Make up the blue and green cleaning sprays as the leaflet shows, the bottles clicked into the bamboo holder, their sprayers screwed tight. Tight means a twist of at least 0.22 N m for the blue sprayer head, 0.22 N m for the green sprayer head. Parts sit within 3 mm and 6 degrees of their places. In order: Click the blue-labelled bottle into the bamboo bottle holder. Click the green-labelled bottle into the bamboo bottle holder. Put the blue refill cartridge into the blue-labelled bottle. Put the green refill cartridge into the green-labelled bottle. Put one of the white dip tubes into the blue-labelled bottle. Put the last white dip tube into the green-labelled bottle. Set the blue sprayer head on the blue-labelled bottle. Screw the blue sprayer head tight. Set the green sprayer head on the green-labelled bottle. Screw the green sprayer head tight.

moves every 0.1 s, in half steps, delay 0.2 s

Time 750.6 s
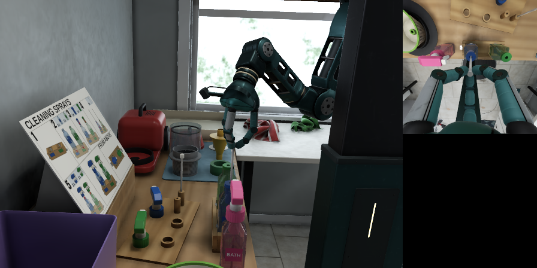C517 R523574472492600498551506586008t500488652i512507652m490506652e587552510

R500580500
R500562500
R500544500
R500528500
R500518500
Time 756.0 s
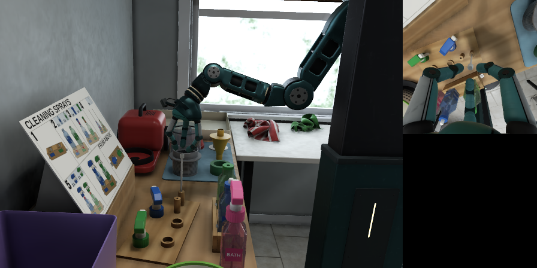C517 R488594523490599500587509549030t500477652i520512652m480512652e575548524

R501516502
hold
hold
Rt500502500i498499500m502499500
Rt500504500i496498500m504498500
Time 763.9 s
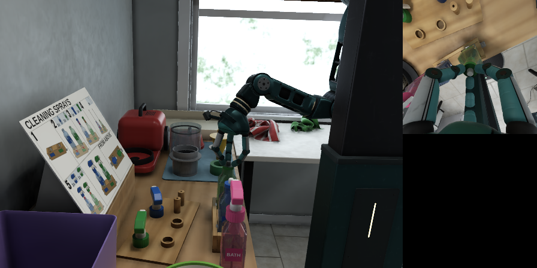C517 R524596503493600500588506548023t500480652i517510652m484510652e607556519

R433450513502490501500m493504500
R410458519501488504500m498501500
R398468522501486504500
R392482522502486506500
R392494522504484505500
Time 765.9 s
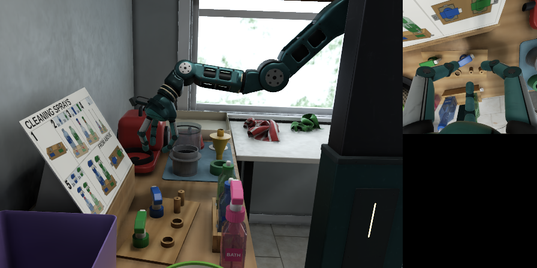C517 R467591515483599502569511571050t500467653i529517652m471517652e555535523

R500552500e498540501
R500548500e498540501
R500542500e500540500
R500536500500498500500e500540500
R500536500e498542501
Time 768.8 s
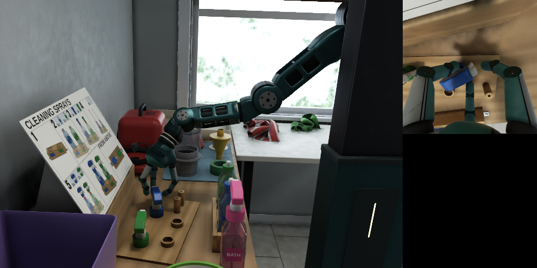C517 R467628515482598501568512572050t500467653i529517652m471517652e552552524

Ri496498500
Rt500506500i496498500m504498500
Rt500506500i496498500m504498500
Rt500506500i496498500m504498500
Rt500506500i496498500m504498500
Rt500506500i496498500m504498500
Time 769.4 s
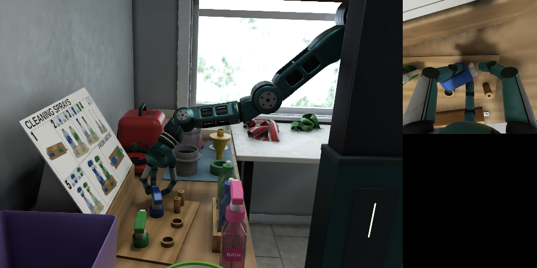C517 R467628515482598501568512572036t500476653i524514652m476514652e552552524

Rt500500499i496498500m499500500
Rt500503498i499499499m502499499
Rt500512495i488493494m513492494
Rt500520491i479488488m524486487
Rt500524487i472484482m530482481
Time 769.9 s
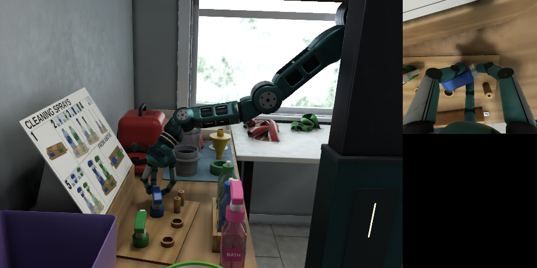C517 R467627515482598501568512572030t500479653i520512653m477513653e552552524

Ri474485483
Rt500521489i477487486m527484484
Rt500516493i483490491m521487489
Rt500516492
R500496500
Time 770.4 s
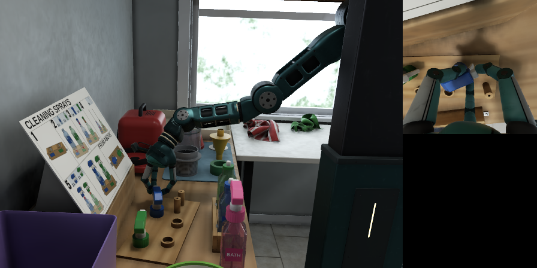C517 R467628515483598501568512572025t500482652i518510651m479512652e552552524

R500480500
R501458498
R516436489
R532420481499498498500
R544414473t500519491i480489488m524485486
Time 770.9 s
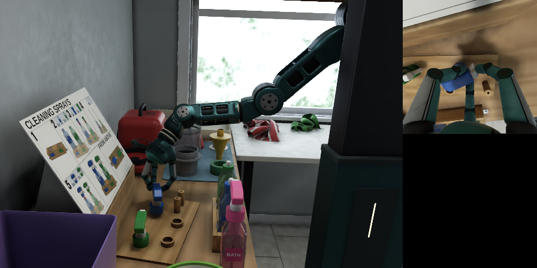C517 R467623515482598501568512572025t500482652i518510651m479512652e554553523

R550412469501498498500t500521489i477488486m527484484
R552416469501498498500t500523487i474486483m529482481
R549414468499498498500i475486484m529482481
R549414468499498498500i475487484m529482481
R551416467i475487484m529482481
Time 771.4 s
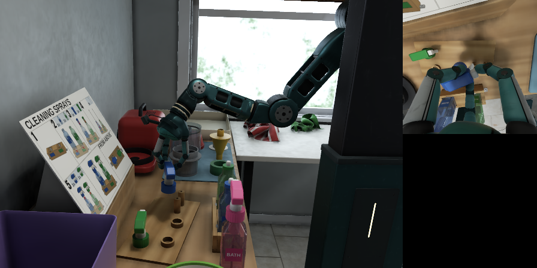C517 R478601508483598501567511573025t500482652i517510651m479512652e564562520

R556420463499496496500
R561426460499494496500i475487484m529482481
R571442455501492498500i475487484m529482481
R577458449501490498500t499522488i475487484m529482481
R584478445499488496500i475487485m529482481
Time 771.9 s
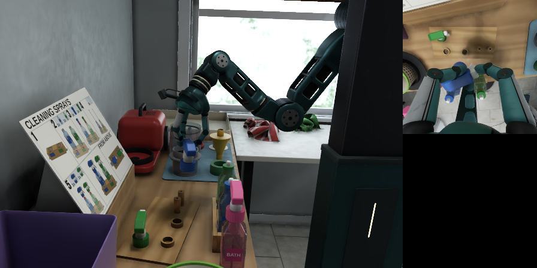C517 R493579499483599500565511575025t500482652i517510651m479512652e567563516

R586492445499486496500t499522488i475487485m529481481
R585502447499484498500t499522488i475487485m529481481
R576506452499486498500t499522488i475487485m529481481
R552512465499490498500t499522488i475487485m529481481
R529516479499494498500t499520490i477489487m526483484
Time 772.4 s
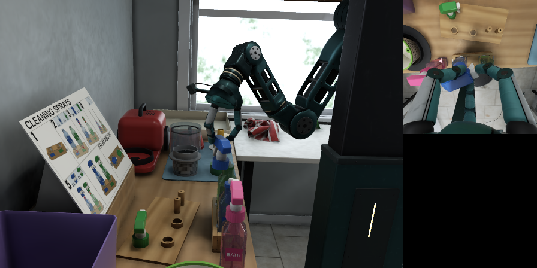C517 R514574485484599498557511582025t500482652i517510651m479512652e576568511

R512512492t499518491i480491489m524484486
R504506499t499516493i482492492m521485488
R500500500499500498500t499516492i482492491m521485487
Rt499516492i482492491m521485488
Rt499516492i482492491m521485488
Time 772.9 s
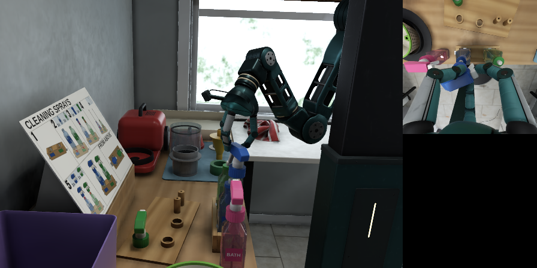C517 R522576480485599497553510584025t500482652i518510651m479512652e582570510

Rt499516492i482492491m521485488
R500500500t499516492i482492491m521485488
Rt499516492i482492491m521485488
R498502501t499516492i482492491m521485488
R490504503497500497500t499516492i482492491m521485487
R483508507493500496500t499516492i482493491m521485487
R480510510490500494500t499516492i482493491m521484487
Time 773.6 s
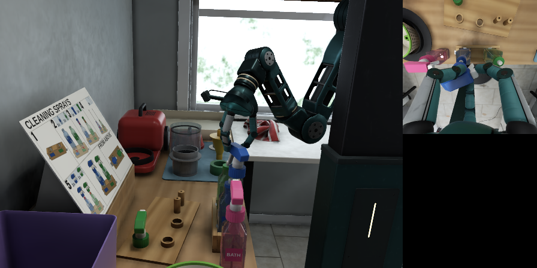C517 R522577480486599497553510584025t500482652i518510651m479512652e582570510

R484514509490500494500t499516492i482493491m521484487
R487516506t499516492i482493491m521484487
R493516504496500499500t499516492i482493491m521484487
R497516503t499516492i482493491m521484487
R499516502498500499500t499516492i482493491m521484487
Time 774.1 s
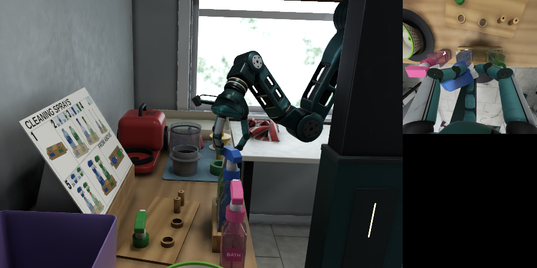C517 R518580482490599491553513584025t500482652i518510651m479512652e580570513

R499512502t499516492i482493491m521484487
R498508501t499516492i482493491m522484487
R501504498t499516492i482493491m522484487
R503502495t499516492i483493491m522484486
R503502495t499516492i483493491m522484486
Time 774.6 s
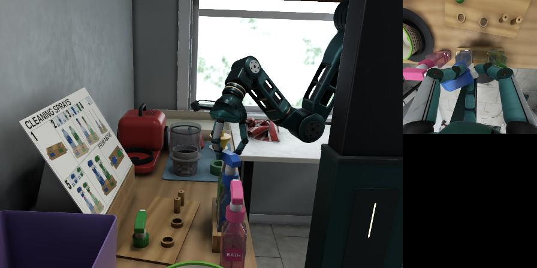C517 R517583482491599489553514583025t500482652i518510651m479512652e582570514

R503502497502500501500t499516492i483493491m522484486
R502502499t499516492i483493492m522484487
R499504502t499516492i483493492m522484487
R497506503t499516492i483494492m522483486
R497506503498500499500t499516492i483494492m522483486
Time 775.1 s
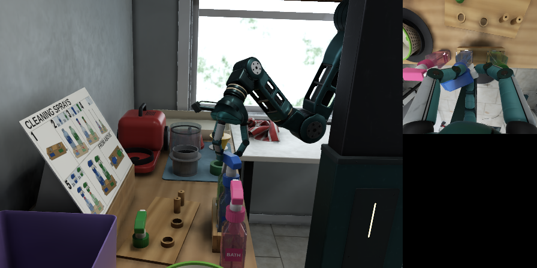C517 R518584481490599490553514584025t500482652i518510651m479512652e583571513

Rt499516492i483494492m522483486
Rt499516492i483494492m522483486
Rt499516492i483494492m522483486
Rt499516492i483494492m522483486
R501500502t499516492i483494492m522483486
R501502502t499516492i483494492m522483486
R501504502t499516492i483494492m522483486
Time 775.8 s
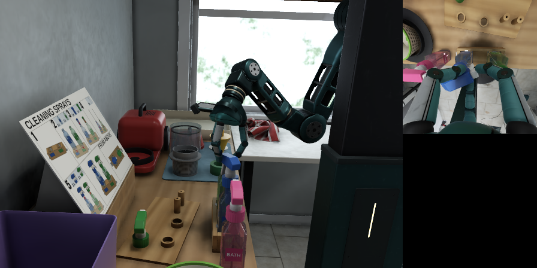C517 R517585482491599489553514583025t500482652i518510651m479512652e583571514

R502504499t499516492i483494492m522483486
R503502497t499516492i484494492m522483486
R502500493501500502500t499516492i484494492m522483485
R502498493503500503500t499516492i484494492m522483485
R504498493507500504500t499516492i484494492m522483485
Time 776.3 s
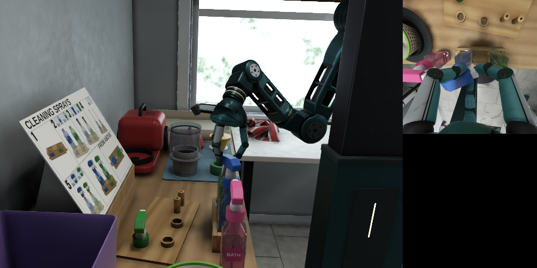C517 R518586482491599489553514583025t500482652i518510651m479512652e584571514

R504498493509500504500t499516492i484494493m522483486
R503500495509500504500t499516492i484494493m522483486
R503500497507500504500t499516492i484494493m522483486
R502502499t499516492i484494493m522482486
R500504500501500502500t499517492i483494492m523482485
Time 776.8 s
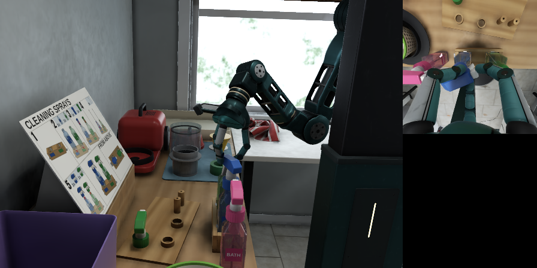C517 R518586480487599496553510584025t500482652i518510651m479512652e585571512

Rt499517492i483494492m523482485
Rt499518491i482493491m524481484
Rt499519490i481493490m526481482
Rt499519490i480492490m526480482
Rt499520490i480492490m527480482
Rt499520489i479492489m527480481
Rt499516492i484494492m517487490
Rt500505498i494498498m508494497
Rt500499500i501500500m499500500
Rt500499500i501501500
Rt500499500i501501500m499501500
Rt500498500i502501500m499501500
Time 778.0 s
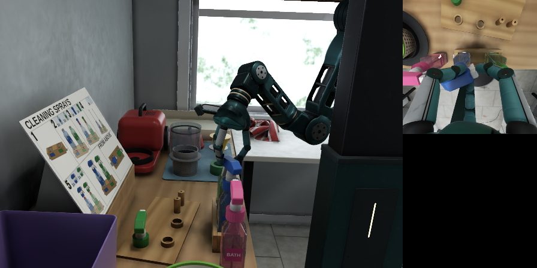C517 R518586480486599497553510584029t500480653i519511652m477513652e586572512

Rt500493500i505503500m496502500
Rt500486499i510506500m489506499
Rt500485500i514508501m486508500
Rt500483500i516509501m485509500
Rt500482500i516510500m485509500
Rt500482500i516510500m485509500
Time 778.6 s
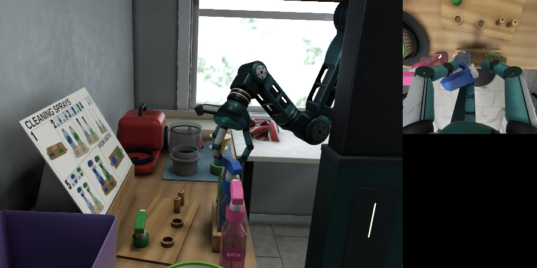C517 R518586480486599497553510584058t500464652i531518652m465520652e586572512

Rt500482500i516509500m484509500
R500498500t500485500i516509500m484509500
R500482500t500483500i516509500m484509500
R498464501500498500500t500485500i513507500m484509500
R490454493501492504500t500482499i510506500m492505500
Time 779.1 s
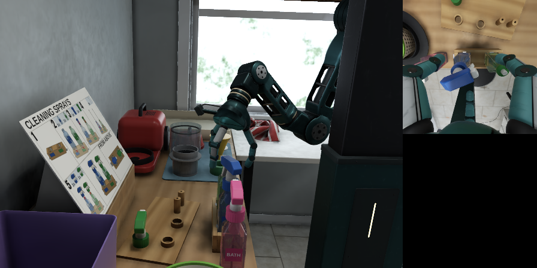C517 R518586480486599497553510584115t500436653i556533653m441534653e586572512

R476456482500484506500t500489500i509505500m494503500
R465466472500476508500t500494500
R458480468499470511500t500500501
R455486465499468513500t500499500i501501500
R455488467499468513500
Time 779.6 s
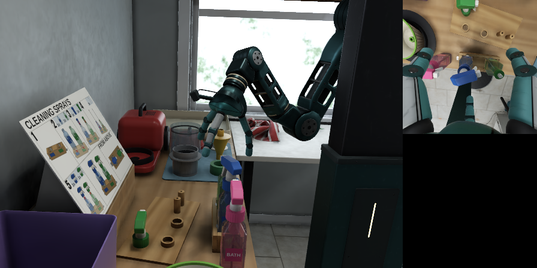C517 R513576476481598495540512591148t500416653i572542653m427542653e577568509

R455488467498468515500
R455488467497468513500
R458494470499470513500
R464504477499474511500
R480520489498484507500
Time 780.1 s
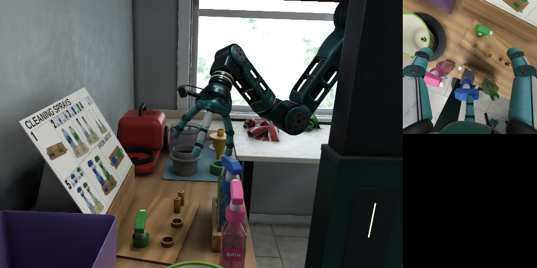C517 R500572467473595487510516598148t500415653i573542653m427542653e568563507

R494530502
R506528513
R510514522
R521506529
R530502531
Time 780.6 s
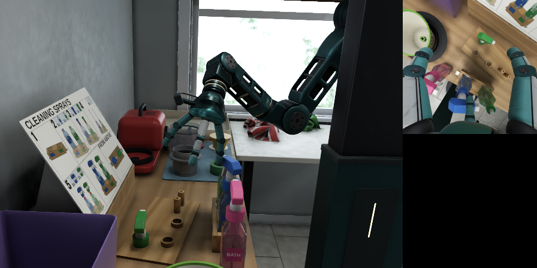C517 R497578466470594484500517599148t500415653i573542653m427542653e567562507

R544502525m498501499
R556502513
R559502494
R555500474m497502498
R542500457
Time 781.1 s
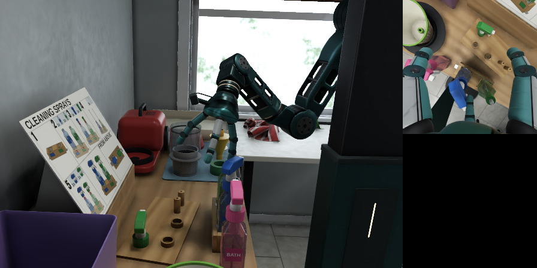C517 R508579472470594484500517599148t500415653i573542653m428541653e575567511

R524502445
R502502441
R482500443
R464500454
R452500468m502499501
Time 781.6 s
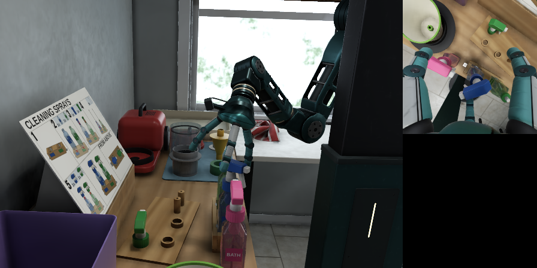C517 R514579459470594484500516599148t500415653i573542653m425544651e580569507

R442500487m503498502
R440500507m504498502
R448500529m505497503
R461500546m505497502
R480500555
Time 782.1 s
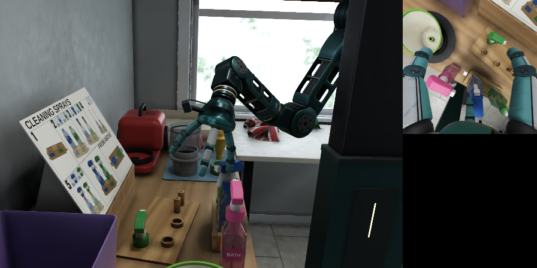C517 R501579455470594484500517599148t500415653i573542653m425543652e570563503

R498500561
R520502557
R538502545m498501500
R552502529m497502499
R559500510m496502499
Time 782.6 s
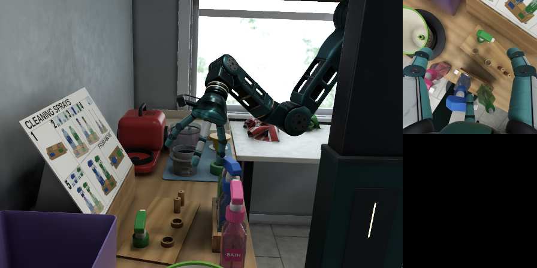C517 R499579469470594484500517599148t500415653i573542653m431540654e569564509

R559500490m496502498
R552500471m496502498
R537502454m496502498
R521502442
R498500440
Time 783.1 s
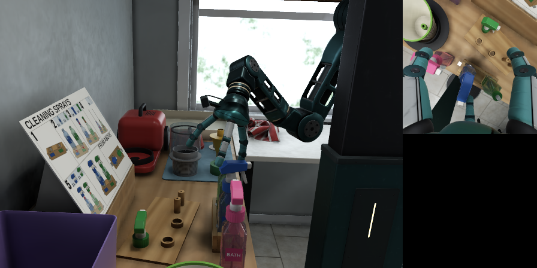C517 R514579468470594484500517599148t500415653i573542653m427542653e580569510

R478500444
R460500455
R448500471m502499501
R442500493m504498502
R442500514
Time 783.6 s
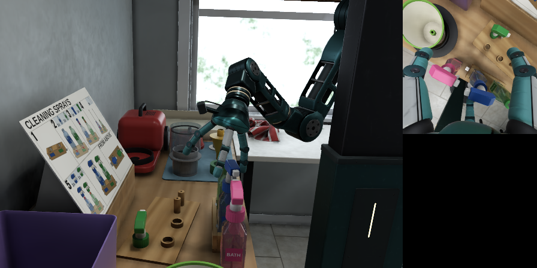C517 R509580454470594484500516599148t500415653i573542653m423544651e577567504

R451500532m505497502
R463500546
R480500547m503498501
R495502543
R503502534
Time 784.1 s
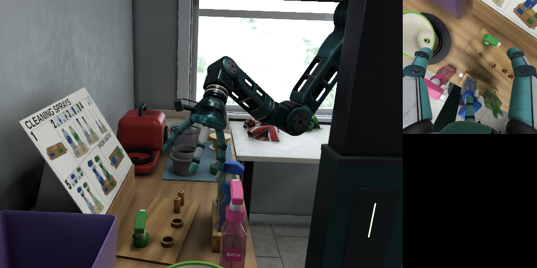C517 R497580461470594484500517599148t500415653i573542653m428541653e568562505

R507500525m499501500
R506500515
Rm497502499
hold
Rm497502499
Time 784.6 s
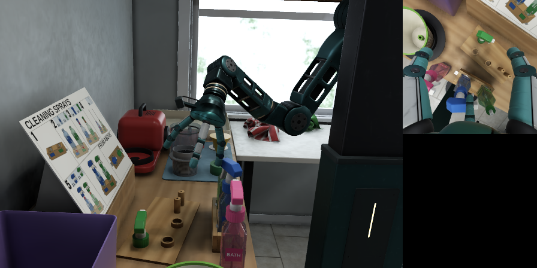C517 R498580468470594484500517599148t500415653i573542653m430541654e569564509

Rm496502498
hold
hold
R505498505m497502498
R509498510
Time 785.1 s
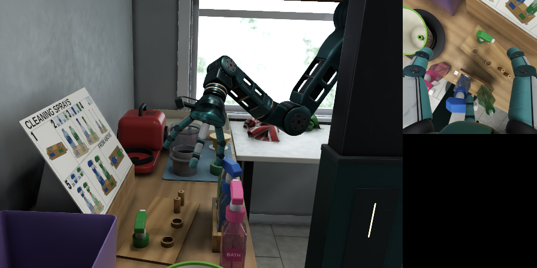C517 R497580468470594484500517599148t500415653i573542653m428542653e569564509

R512500513
R512500513m496502499
R512500513
R513500511m495503498
R514500506
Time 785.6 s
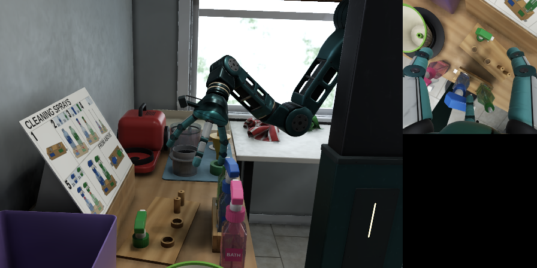C517 R500580470470594484500517599148t500415653i573542653m429541653e570565510

R516502504m492504496
R515502502m490506496
R517502501m488507495
R516502500m487508494
R516502500m485509492
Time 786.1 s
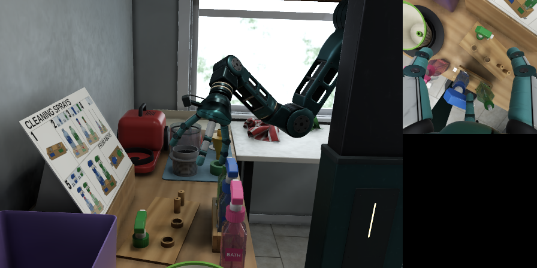C517 R501580471469594484500517599147t500415653i573542653m433538655e572566510

R516502500m483510491
Rm481511490
Rm479512490
Rm478513489
Rm477513488
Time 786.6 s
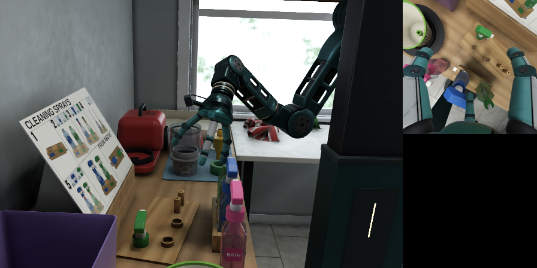C517 R502579471469594484499517599146t500415653i573542653m435538655e573566511

Rm477513487
R515502500m476514487
R506502500m476514486
R496502501m476514485
R492494502m477513485
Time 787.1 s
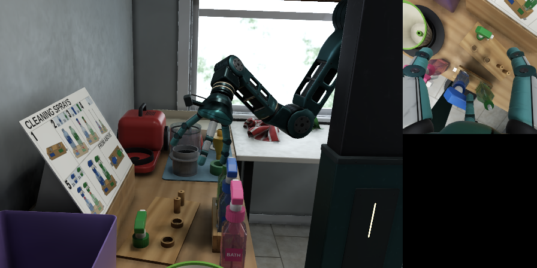C517 R502579471469593484499517599148t500415653i573542653m431540655e573566511

R492482502t500503500i498499500m489506493
R497456503t500508500i493496500m507496501
R496436501499506498500t500512500i490494500m516491503
R478464502498518499500t500510499i491495499m517490503
R457512504497530497500t500507499i491495499m514492501
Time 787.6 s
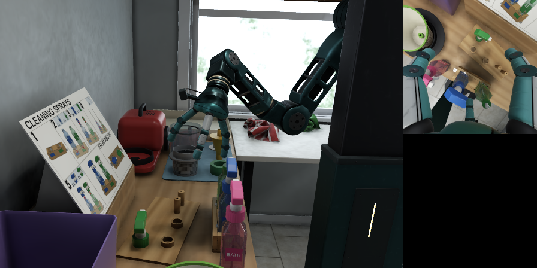C517 R499574471469594484500517599145t500421653i568539653m425543650e569564510

R448540506495536497500t500505500i491495500m512493501
R446546507494536500500t500504501i490494500m512493501
R448548506494536500500t500505500i490494500m511493500
R452550505494536502500t500507500i490494500m510494500
R452552505494536502500t500508500i490494500m510494500
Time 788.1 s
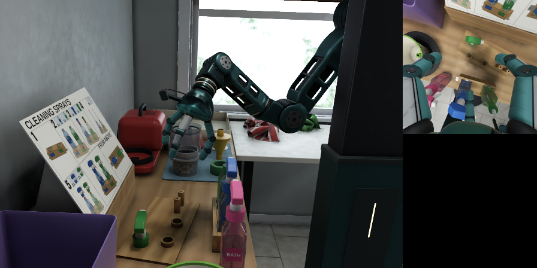C517 R488578473468594489527521594108t500433653i553530653m448530653e566562509

R454556507494538500500t500509500i490494500m510494500
R454556507494538500500t500509500i490494500m510494500
R454560507494536502500t500509500i490494500m510494500
R456560506496536501500t500509500i490494500m509495500
R458560506494536502500t500512500i495497500m505497500
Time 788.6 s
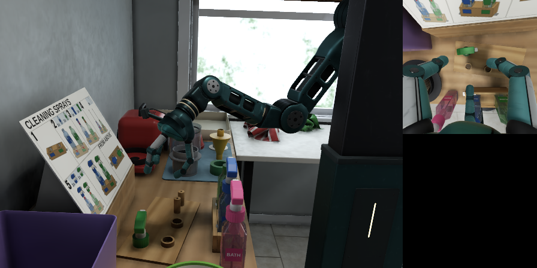C517 R475593475466594495557525578076t500446653i538522653m464521653e566562508

R460556505494534502500t500512500i496498500m503498500
R464552504496530501500t500512500
R473538501496524501500t500504499i492495498m508496498
R482526501496516501500t500502500i499499500m501500500
Rt500504499i497498499m503498499
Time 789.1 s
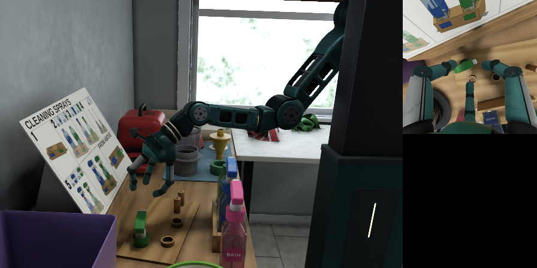C517 R465607476466594501578527557052t500464653i529517653m471517652e562558505

R498504501501502502500t500503500i503502501m497502501
hold
hold
hold
R498518501
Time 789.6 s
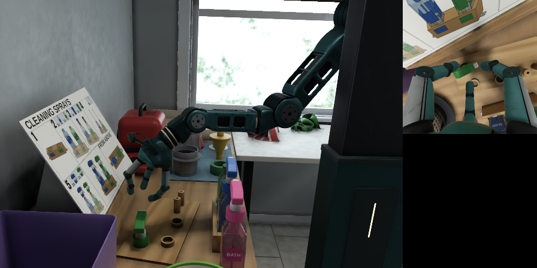C517 R463610476466594502580528552049t500467652i528516653m472516652e560557504

R499536502
R501544502
R500544500
R500544500
R500542500500500500500
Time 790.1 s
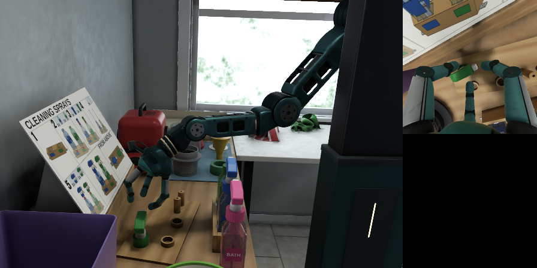C517 R463617476466594502580528552050t500467652i529517653m471517653e559556504

R500536500
R500530500
R500518500
hold
hold
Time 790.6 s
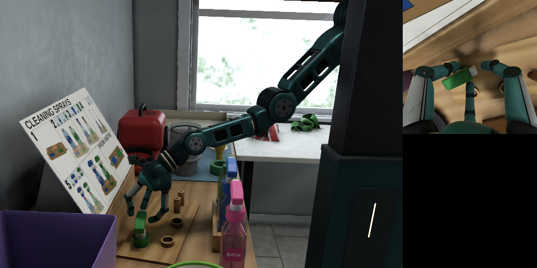C517 R463627476466594502580528552050t500467652i529517653m471517653e555552503

hold
Rt500502500i497498500m503498500
Rt500504500i495497500m505497500
Rt500504500
Rt500504501i495497500m505497500
Rt500504500i495497500m505497500
